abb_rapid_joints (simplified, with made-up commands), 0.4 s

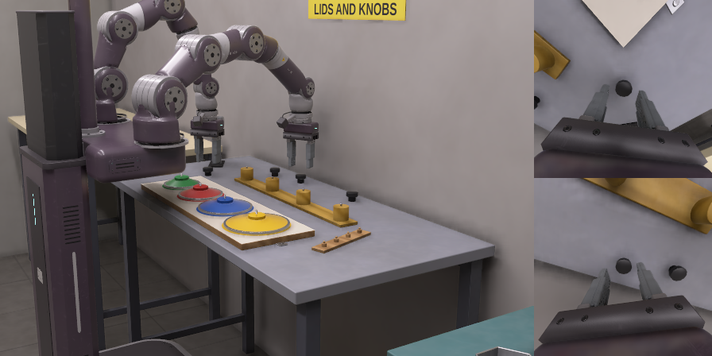R joints -16 53 17 57 0 53 -13, 567 -48 61, 0 0 -100, -48 88 0, 49. L joints 0 16 38 106 0 19 34, 380 189 55, 0 0 -100, -55 83 0, 49. Torso joints 623. Base. Camera -602 -1731 512, 51 82 -24, 85 -53 -1
T_ROB_R: MoveAbsJ [-15.6,52.9,17.1,57.4,-0.2,52.6,-12.8], v10, fine, tool0;
T_ROB_R: g_MoveTo 48.7;
T_ROB_L: MoveAbsJ [-0.1,16.3,38.0,106.3,-0.2,19.2,33.8], v10, fine, tool0;
T_ROB_L: g_MoveTo 48.7;
Set_torso [622.7];
Set_base [0.0,0.0,0.0];

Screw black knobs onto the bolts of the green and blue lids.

T_ROB_R: MoveAbsJ [-15.6,53.8,17.3,56.8,-0.2,51.4,-12.8], v20, fine, tool0;
T_ROB_L: MoveAbsJ [0.0,16.3,38.0,106.2,-0.1,19.2,33.6], v10, fine, tool0;
Set_base [-0.1,-0.1,0.0];
